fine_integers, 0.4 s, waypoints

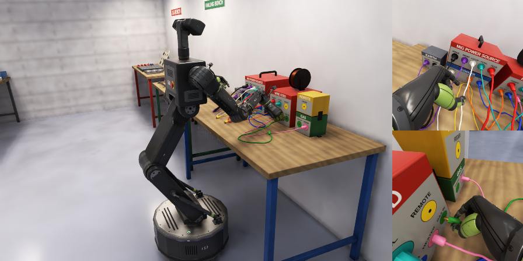R 630 -108 862, 59 16 -79, 3 -98 -18, 4, tips 16 33 124, 17 59 126, 6 45 62, -10 43 55, -22 42 50. L 461 353 1016, 42 -66 -62, -85 -53 -1, 19, tips 15 -23 124, 15 -70 126, 6 -43 74, -10 -40 66, -21 -39 60. Base. Camera -497 -1579 1457, 32 88 -34, 93 -36 -5
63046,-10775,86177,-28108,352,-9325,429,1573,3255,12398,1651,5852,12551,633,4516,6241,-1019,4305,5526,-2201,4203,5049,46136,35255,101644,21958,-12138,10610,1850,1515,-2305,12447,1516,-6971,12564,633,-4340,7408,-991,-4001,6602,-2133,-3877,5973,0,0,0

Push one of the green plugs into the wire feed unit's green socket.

63254,-10833,86201,-28323,883,-8998,0,1815,4836,11883,1878,4224,11933,631,4522,6278,-1067,4280,5539,-2133,4121,5120,46133,35274,101646,21962,-12140,10603,1835,1496,-2340,12460,1501,-7000,12567,622,-4324,7336,-992,-4000,6608,-2107,-3881,5982,-4,-13,2
